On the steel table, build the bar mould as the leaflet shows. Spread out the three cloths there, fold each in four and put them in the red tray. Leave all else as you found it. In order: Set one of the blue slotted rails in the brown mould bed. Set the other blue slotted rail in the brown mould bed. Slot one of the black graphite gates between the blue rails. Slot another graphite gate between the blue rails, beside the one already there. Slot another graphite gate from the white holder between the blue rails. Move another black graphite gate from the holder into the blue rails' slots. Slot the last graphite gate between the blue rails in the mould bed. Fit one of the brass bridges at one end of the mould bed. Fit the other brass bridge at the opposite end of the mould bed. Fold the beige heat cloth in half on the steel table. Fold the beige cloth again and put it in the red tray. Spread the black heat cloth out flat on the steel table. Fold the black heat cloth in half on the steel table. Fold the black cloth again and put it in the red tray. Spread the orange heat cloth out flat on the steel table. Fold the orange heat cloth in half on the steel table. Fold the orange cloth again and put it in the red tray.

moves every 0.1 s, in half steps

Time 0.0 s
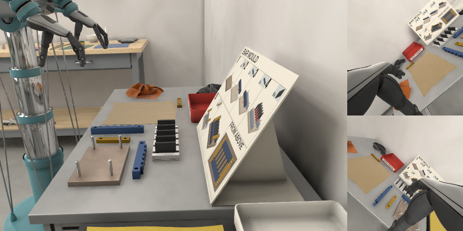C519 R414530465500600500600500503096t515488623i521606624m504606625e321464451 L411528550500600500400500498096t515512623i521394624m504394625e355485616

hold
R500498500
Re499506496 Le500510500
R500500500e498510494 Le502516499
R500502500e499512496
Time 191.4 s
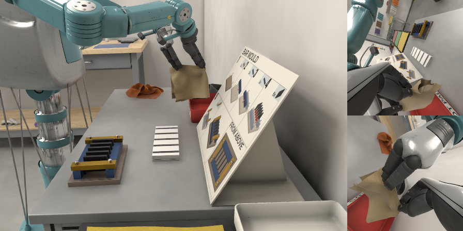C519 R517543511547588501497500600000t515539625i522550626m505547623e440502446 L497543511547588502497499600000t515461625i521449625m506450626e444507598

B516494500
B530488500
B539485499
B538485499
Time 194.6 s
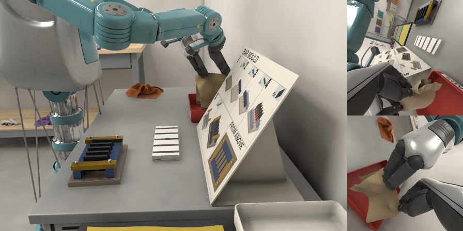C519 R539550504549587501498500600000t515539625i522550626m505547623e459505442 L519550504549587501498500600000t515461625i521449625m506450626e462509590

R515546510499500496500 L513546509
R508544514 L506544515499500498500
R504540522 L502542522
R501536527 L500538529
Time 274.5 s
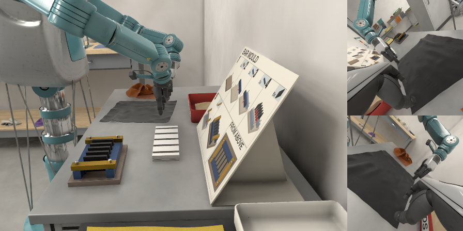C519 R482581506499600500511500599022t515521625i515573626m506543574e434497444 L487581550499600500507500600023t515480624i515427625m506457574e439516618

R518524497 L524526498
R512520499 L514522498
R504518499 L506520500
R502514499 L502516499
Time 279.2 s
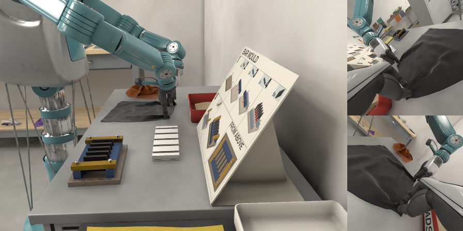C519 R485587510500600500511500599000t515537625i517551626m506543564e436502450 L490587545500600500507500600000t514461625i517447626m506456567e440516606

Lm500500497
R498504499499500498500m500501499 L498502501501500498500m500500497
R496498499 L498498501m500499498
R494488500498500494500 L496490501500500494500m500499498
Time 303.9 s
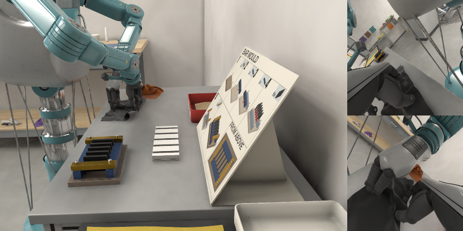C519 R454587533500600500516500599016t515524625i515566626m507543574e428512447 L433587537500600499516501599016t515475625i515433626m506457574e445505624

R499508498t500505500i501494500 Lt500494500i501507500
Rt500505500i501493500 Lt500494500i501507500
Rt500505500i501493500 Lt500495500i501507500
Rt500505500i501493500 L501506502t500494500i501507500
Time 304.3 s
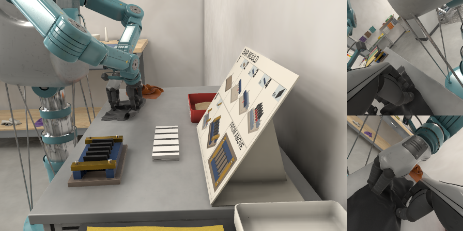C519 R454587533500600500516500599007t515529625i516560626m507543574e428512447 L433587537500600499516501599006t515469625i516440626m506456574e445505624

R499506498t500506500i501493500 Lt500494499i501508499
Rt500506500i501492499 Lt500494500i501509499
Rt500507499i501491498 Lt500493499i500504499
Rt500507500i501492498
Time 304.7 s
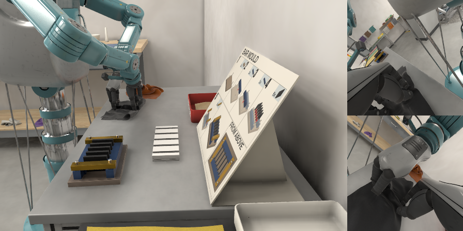C519 R454587533500600500516500599000t515533625i517553626m507543574e428512447 L433587537500600500516500599000t515465625i516446626m506456574e445505623

R498508499t501512496i502487495m500500499 Lt500493499
Rt502524490i504476489m500500497
R499506498t504535483i507466481
Ri507467481m500500497 Lt502487496i502514496m500500499
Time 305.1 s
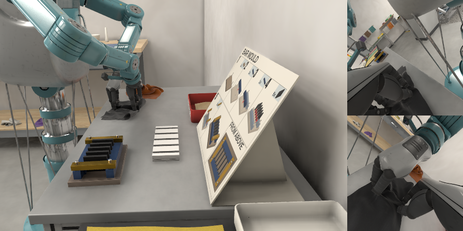C519 R454587533500600500516500599000t515535625i517550625m507543572e428512447 L433587537500600500516500599000t514462625i516445626m506456574e445505623

R499508496t504533484m500500497 Lt504476490i505525489m500500497
Rm500500497 Lt505466483i507535481
Rm500500497 Lt505465483i507535481m500500497
Rm500500497 Lm500500497
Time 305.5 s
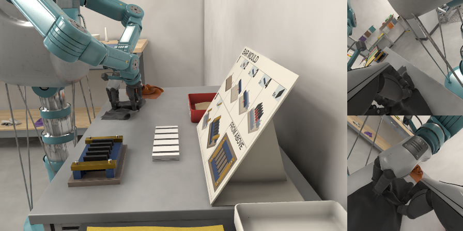C519 R454587533500600500516500599000t515535625i517550625m507543569e428512447 L433587537500600500516500599000t514462625i516446626m506456571e445505623

Rm500500497 Lm500500497
Rm500500497 Lm500500497
Rm500500497 Lm500500497
Rm500501498 L499508502m500500497
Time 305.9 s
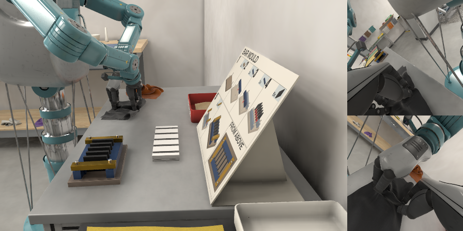C519 R454587533500600500516500599000t515536624i517550625m507543565e428512447 L433587537500600500516500599000t514462625i516447626m506456567e445505623

Lm500500497
Rm500501499 L499506502m500500497
Rm500501499 Lm500499498
Lm500499498
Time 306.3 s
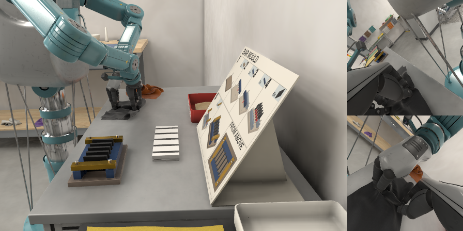C519 R454587533500600501516500599000t515536624i517550625m507545563e428512447 L433587537501600500516500599000t514462625i516447626m506455563e445505623

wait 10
R499506498 L499504502
R499502498 L499500502
R499494498499498498500 L501494502
R499486498 L501486502
R501476498 L500476500
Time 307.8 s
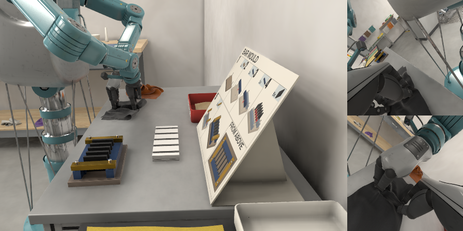C519 R454585533500600500515500599000t515536624i517550625m507545563e427512447 L433585537500600500516500599000t514462625i517447626m506455563e445504624

R502468499 L502468499
R502462501498500499500 L502460499500498500500
R502456501 L502456501
R502450501499498498500 L502452499499498498500
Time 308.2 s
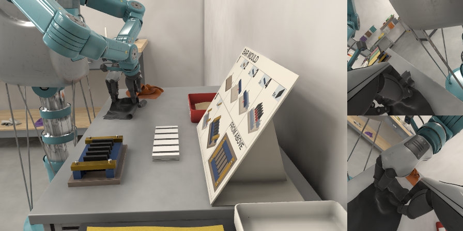C519 R454578533501600499515501599000t515536624i517550625m507545563e428509445 L434577537501600500515500599000t514462625i517447626m506455563e447500626

R502450499499498498500 L502450499
R502452501499498498500 L504454499499500496500
R502458501499498498500 L502460499
R502470501 L502470499
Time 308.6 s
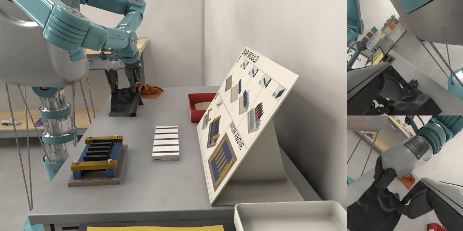C519 R455567533503600499514500599000t515536624i517550625m507545563e429505443 L434567537503600499515500599000t514462625i517447626m506455563e448495628

R500482500 L502482499
L500492500
hold
hold
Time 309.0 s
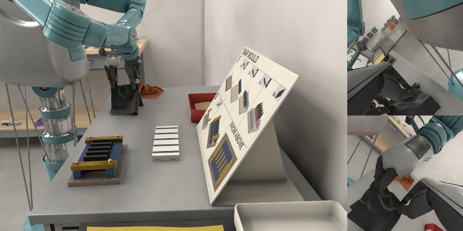C519 R455565533503600499514501599000t515536624i517550625m507545563e430504443 L434565537503600499515500599000t514462625i517447626m506455563e448493628

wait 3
R502494499499500498500 L502494499501498498500
R504486501 L504486499
R508474500501500496500 L507474496499498496500
R510464499500498494500 L509466495498498494500
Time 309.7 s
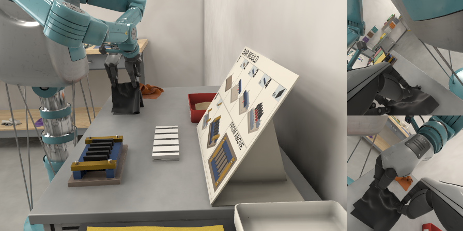C519 R456562533505600499514500599000t515536624i517550625m507545563e430502442 L435562537505600500514500599000t514462625i517447626m506455563e449492628

R514458498500496494500 L515458494500496494500
R522454498500496494500 L523454494500496492500e508466498
R533456493500496492500 L534456487499496490500e509464494
R542460488499496488500 L543462484499494488500e508470490
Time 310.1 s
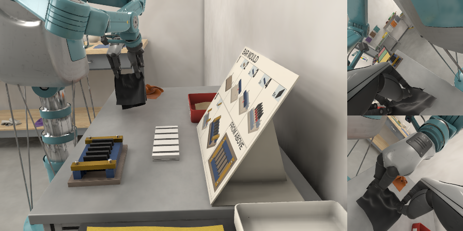C519 R461553533510599499511499599000t515536624i517550625m507545563e431498442 L440553535511599499511499599000t514462625i517447626m506455563e450486628

R554466483499496488500 L554466479499494488500
R561468479499494488500 L560468475499494488500
R565470478498494486500 L564470474498494486500
R565474478498494486500e509476502 L564474476498494486500
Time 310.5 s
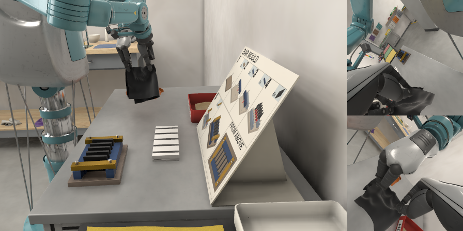C519 R473546529520598499507500600000t515536624i517550625m507545563e433493441 L453546530520598499506500600000t514462625i517447626m506455563e451481624

R567480480498496486500 L566480478498494486500
R569484481500496485500 L568484477500496485500
R570490483500496485500 L571490479500496485500
R572492483500496485500 L571494479500496485500
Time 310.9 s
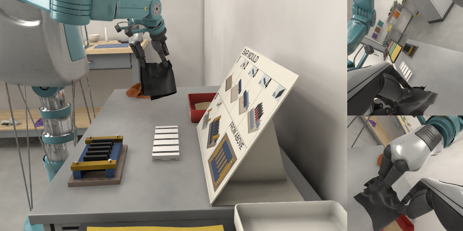C519 R488542525530596500504499600000t515536624i517550625m507545563e435491442 L467542525529596500503499600000t514462625i517447626m506455563e452478619

R572496483498496486500 L571496481498496486500
R571498481498496486500 L571496481498496484500e503496472
R572496483500496485500 L571496481500496484500
R570496483500496485500 L569496479500496485500
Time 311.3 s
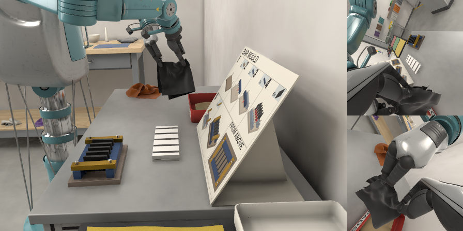C519 R504541521539592500500500600000t515536624i517550625m507545563e438492446 L483542521539592500500500600000t514462625i517447626m506455563e453478613

R564496485500498485500 L566498482501496487500
R556498485499498488500 L556498485499496490500
R541500489500498492500e512496515 L541498489500498492500
R525500493500498494500 L525498493500498494500
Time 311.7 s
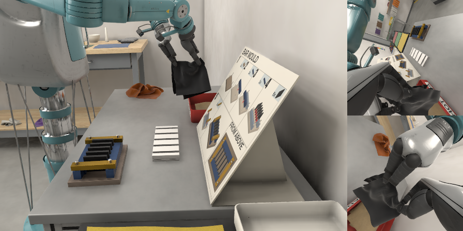C519 R515541518546589501499500600000t515536624i517550625m507545563e441492450 L494541518545589501498500600000t514462625i517447626m506455563e453478607

R512498497499500496500 L512500497
L504500499499500498500
hold
hold
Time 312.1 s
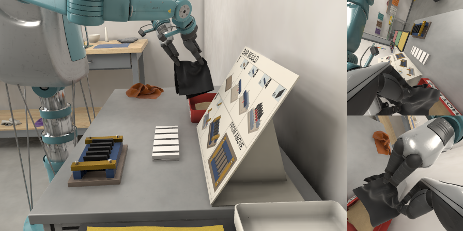C519 R517540517548588501498500600000t515536624i517550625m507545563e441492450 L497541517547588502497499600000t514462625i517447626m506455563e453479606

hold
hold
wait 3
B502499500
B511493500
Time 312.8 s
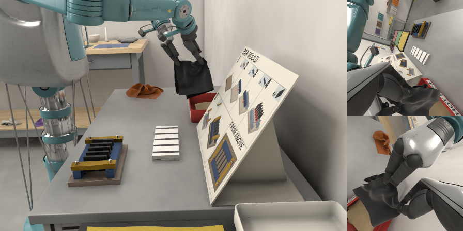C519 R517540517548588501498500600000t515536624i517550625m507545563e441492450 L497541517547588502497500600000t514462625i517447626m506455563e453479606

B524485500
B534479499
B537477499
B532480500
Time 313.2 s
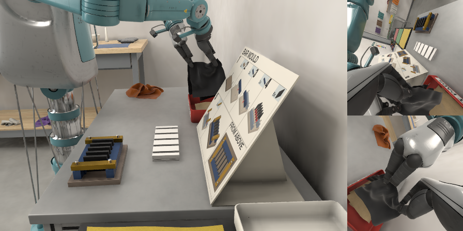C519 R531541509547588501499500600000t515536624i517550625m507545563e454492442 L510541509547588502498499600000t514462625i517447626m506455563e466479598

B520488500
hold
hold
hold
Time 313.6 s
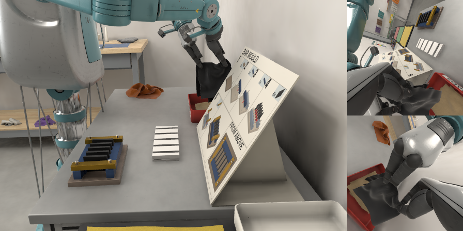C519 R536540506547588501498500600000t515536624i517550625m507545563e459492439 L515541506547588502498499600000t514462625i517447626m506455563e471479595

hold
hold
hold
hold
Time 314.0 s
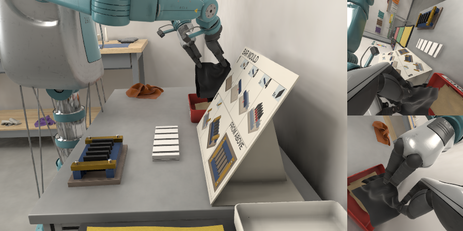C519 R535541506547588501499500600000t515536624i517550625m507545563e459492440 L515541506547588502498500600000t514462625i517447626m506455563e471479595

R500500500
hold
hold
hold
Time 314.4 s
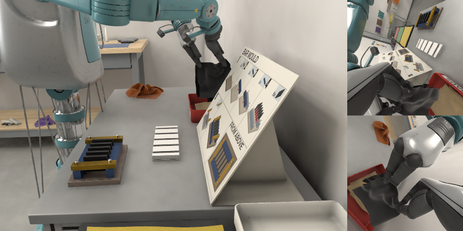C519 R536541506548588501499500600000t515536624i517550625m507545563e459492440 L515541506547588502498500600000t514462625i517447626m506455563e471479595

hold
hold
hold
hold
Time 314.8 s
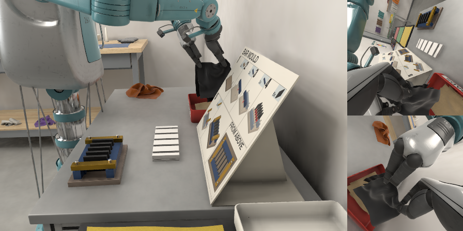C519 R536541506548588501499500600000t515536624i517550625m507545563e459492440 L515541506547588502498500600000t514462625i517447626m506455563e471479595

hold
hold
hold
hold
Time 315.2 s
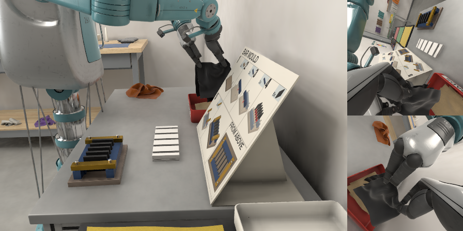C519 R536541506548588501499500600000t515536624i517550625m507545563e459492440 L515541506547588502498500600000t514462625i517447626m506455563e471479595

hold
hold
hold
hold
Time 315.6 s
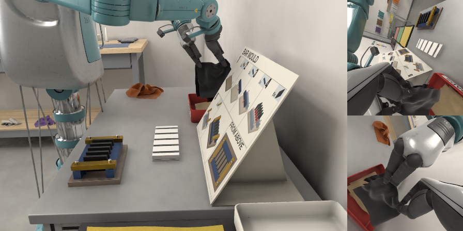C519 R536541506548588501499500600000t515536624i517550625m507545563e459492440 L515541506547588502498500600000t514462625i517447626m506455563e471479595

hold
hold
hold
hold
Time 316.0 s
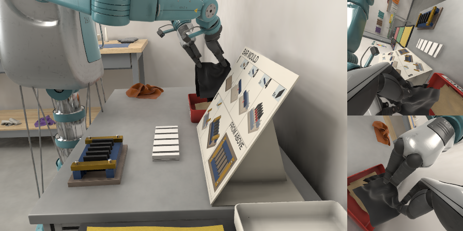C519 R536541506548588501499500600000t515536624i517550625m507545563e459492440 L515541506547588502498500600000t514462625i517447626m506455563e471479595

hold
hold
R501500510 L501500510
R502500524 L502500524
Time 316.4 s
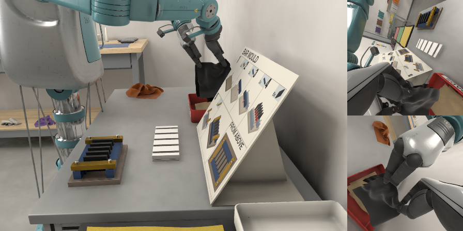C519 R536541507547588501499500600000t515536624i517550625m507545563e459492440 L515541507547588502498499600000t514462625i517447626m506455563e471479596

R504502546499500498500 L504500546499500498500
R506502567 L505502565
R508502581 L506502581
R507502587499500498500 L505502588499500498500
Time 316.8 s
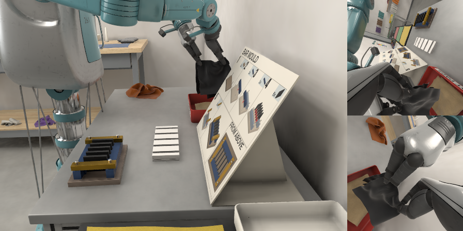C519 R537541520548588500499500600000t515536624i517550625m507545563e464492448 L516541520548587501498500600000t514462625i517447626m506455563e471478608

R506502590501498496500 L506504590e487490580
R508504589e524498566 L506506590e483486573
R507506587 L507506585502500499500
R508508581499500498500 L508508581
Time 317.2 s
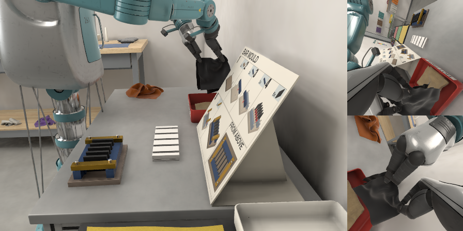C519 R538542538549587501498500600000t515536624i517550625m507545563e469492462 L518542538550587501498500600000t514462625i517447626m506455563e468476624

R506514575 L506514573500500500500
R506518569 L506518567
R504522561 L504524559500500500500
R504526551 L504526551
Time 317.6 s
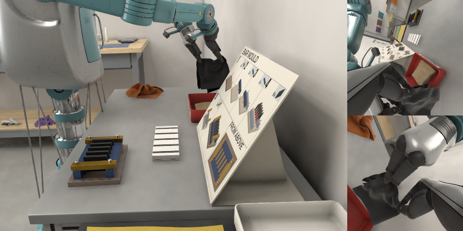C519 R540545553550587501498500600000t515536624i517550625m507545563e471494477 L519546553550587501498500600000t514462625i517447626m506455563e463477634

R503536534 L503534534
R503542520 L503542520e497516503
R503544503 L502544501e504520491
R503540489 L503540487e506524484
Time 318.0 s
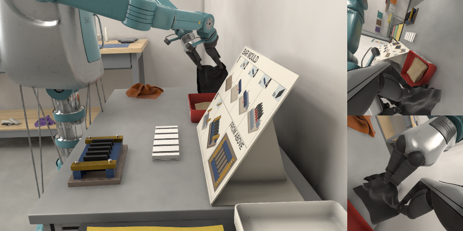C519 R540552558550587501498500600000t515536624i517550625m507545563e469498484 L519553558550587501498500600000t514462625i517447626m506455563e462480636

R501532475 L501532473e508526477
R500524463 L501522465
R500518456 L501516458
R502514454498502501500 L500512454498502499500
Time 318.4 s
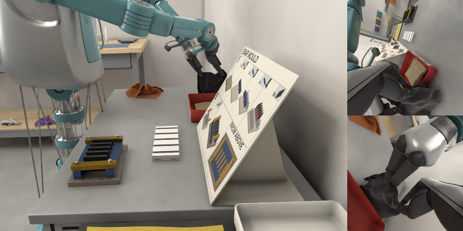C519 R540559551550587501498500600000t515536624i517550625m507545563e468502480 L520559551550587501498500600000t514462625i517447626m506455563e464486630

R501512452e498498463 L501512452
R501512452498502499500 L501510452
R501510452498502499500 L499512452498502501500
R499514452496502501500 L500512454496502499500
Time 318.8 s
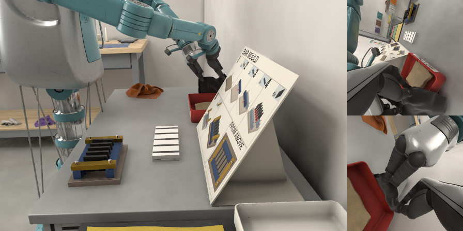C519 R541562541550586499499502600000t515536624i517550625m507545563e467502472 L520562541550587499499501600000t514462625i517447626m506455563e466489622

R502516456496502501500 L500514456494502500500
R501518458494502500500 L501518458494502500500
R502520460494502500500 L502520460496502499500
R502524460494504500500 L500522461496504499500
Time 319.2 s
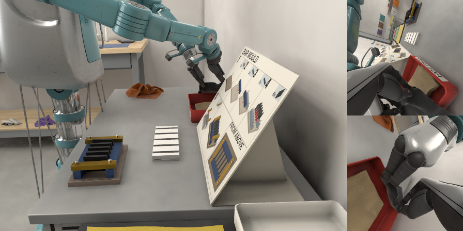C519 R541565532550586495501506600000t515536624i517550625m507545563e466503466 L520565531550586495501505600000t514462625i517447626m506455563e467494615

R501524465 L501522465496504499500
R502520468496502501500 L502520470496502499500
R502512479496502501500 L500514477496502499500
R500508485 L500508485
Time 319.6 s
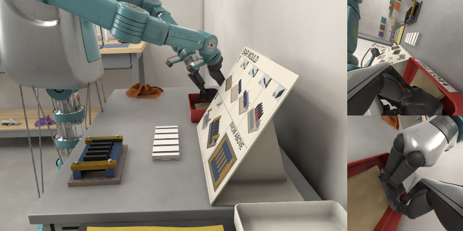C519 R541569525550586491503509600000t515536624i517550625m507545563e465504464 L520569525550586491503508600000t514462625i517447626m506455563e467496608

hold
hold
hold
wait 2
R501504496 L501502496498500501500
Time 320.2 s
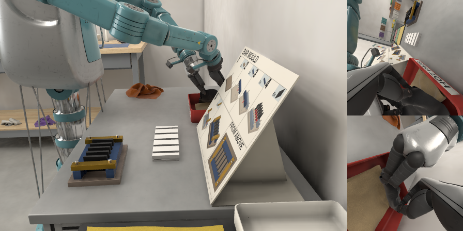C519 R541570524550586491503509600000t515536624i517550625m507545563e465504463 L520570524550586491503509600000t514462625i517447626m506455563e467497608

R502506491498502499500 L500506492
R502512483496502499500 L500512484496502501500
R500516477494502500500 L500516477494504500500
R500520471494504500500 L501518473494504500500e498510469
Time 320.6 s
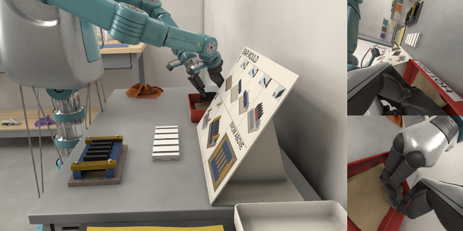C519 R541572522550586488504511599000t515536624i517550625m507545563e464505463 L520572521550586488504511599000t514462625i517447626m506455563e468497604

R502522470494504500500 L502520470494504500500
R502522470494504500500 L502522468492504500500
R502522470494504500500 L502522468492504500500
R500520471494504500500 L500520471494504500500
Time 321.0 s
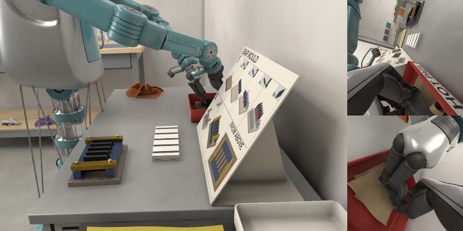C519 R541577515550585482507516598000t515536624i517550625m507545563e463506461 L521577514549585482507517598000t514462625i517447626m506455563e463507598

R500518471494504500500 L501518473495504497500
R501516473494504500500 L501516473495504497500
R500516477e503496495 L500514477496502499500
R500512484496502501500e501496498 L500510484
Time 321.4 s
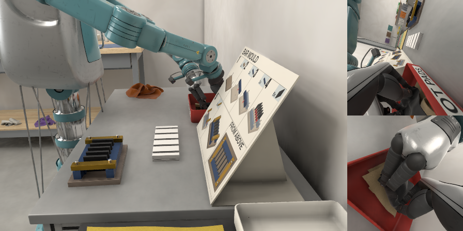C519 R541580509549584478510520598000t515536624i517550625m507545563e463506460 L521580508549584478509520597000t514461625i517446626m506455563e459514591

R501506489 L499508490498502499500
hold
hold
hold
Rt504532485i507468482 Lt505466483
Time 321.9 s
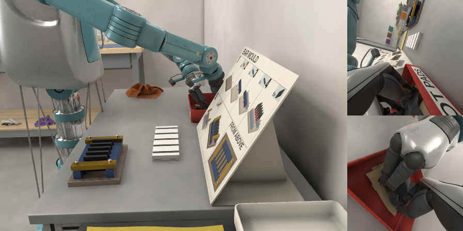C519 R541581507549584477510521597000t515536624i517550625m507545563e463506460 L521581507549584476510521597000t514461625i517446626m506455563e457516589

Rt502524490i504478489m500499503 Lt504476489i505524488m500500503
Rt501506497i500502499m500498507 Lt502496497i500502498m500501506
Rt500493500i498516501m500499507 Lt502510499i499487500m500501510
Rt500490500i498518500m500500506 Lt501512500i498485500m500501508
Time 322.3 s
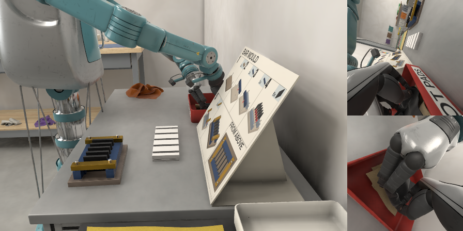C519 R541581507549584477510521597001t515535624i516558626m507543569e463506460 L521581507549584476510521597002t515465624i516441626m506457571e457516589

Rt500488501i498515499m500500503 Lt501513500i499487499
Rt500495500i500505499m500500502 Lt500506500i500496499m500500502
Rt500499500m500500502 Lt500501500
Ri500498501m500500502
Rt500505500i500499500
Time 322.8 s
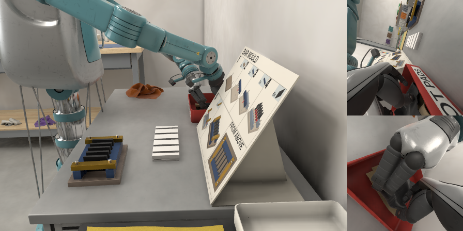C519 R541581508549584477510521597013t515527624i515567625m507543573e463506460 L521581507549584476510521597014t515473624i515433625m507457574e457516589

R500498500t501510499i501495499m500500499
Rt501514497i501491497m500500497
Rt501509498i501494499 L500498500
Rt499492501i499504501m499500502
